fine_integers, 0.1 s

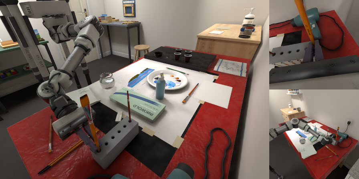R 950 -284 79, 89 1 -46, 3 -100 3, 6. Base. Camera 1187 -368 417, -55 62 -56, 76 64 -4
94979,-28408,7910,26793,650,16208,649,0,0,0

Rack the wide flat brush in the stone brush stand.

94724,-28409,7960,26769,684,16177,2160,2,1,0
